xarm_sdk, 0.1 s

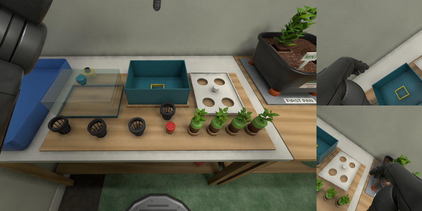R 366 -325 1137, 1 3 -100, 100 -2 1, 96, tips 15 -12 123, 21 106 124, 4 106 125, -13 107 122, -28 104 102. L 560 1 1151, 0 0 -100, -100 0 0, 96, tips 15 12 123, 21 -106 124, 4 -106 125, -13 -107 122, -28 -104 102. Base. Head 0 41. Camera 168 -2 1244, 61 0 -79, 0 -100 0
right.set_servo_cartesian([366.1, -324.6, 1137.0, 179.7, -1.9, 88.8])
right.set_gripper_position(850)
right.move_thumb(15.0, -12.0, 123.1)
right.move_index(21.1, 105.6, 124.2)
right.move_middle(4.0, 106.3, 125.3)
right.move_ring(-12.5, 106.7, 121.6)
right.move_little(-28.1, 104.4, 102.2)
left.set_servo_cartesian([559.8, 0.7, 1151.0, 179.8, 0.0, -90.0])
left.set_gripper_position(850)
left.move_thumb(15.0, 12.0, 123.1)
left.move_index(21.1, -105.7, 124.2)
left.move_middle(4.0, -106.2, 125.3)
left.move_ring(-12.5, -106.9, 121.5)
left.move_little(-28.1, -104.4, 102.2)
base.move(0.0, 0.0, 0.0)
head.move(-0.1, 41.4)

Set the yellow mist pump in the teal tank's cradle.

right.set_servo_cartesian([369.7, -342.5, 1133.3, 178.8, -4.7, 86.3])
left.set_servo_cartesian([559.9, 0.3, 1151.0, 179.9, 0.0, -90.0])
base.move(0.0, 0.1, 0.0)
